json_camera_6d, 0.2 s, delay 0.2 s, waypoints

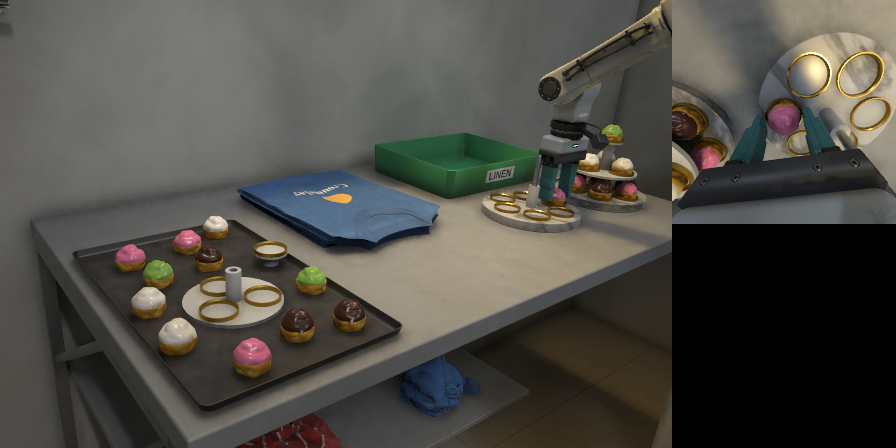R 467 -67 1250, -5 93 36, -83 16 -53, 51. Base. Camera 410, 5 -93 -36
{"arm": {"position": [0.467, -0.067, 1.250], "rotation": [0.553, 0.324, -0.767, -0.831, 0.158, -0.533], "gripper": 0.051}, "base": [0.000, 0.000, 0.000]}

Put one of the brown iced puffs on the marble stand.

{"arm": {"position": [0.468, -0.086, 1.243], "rotation": [0.553, 0.324, -0.767, -0.832, 0.159, -0.532], "gripper": 0.051}, "base": [0.001, -0.001, 0.000]}
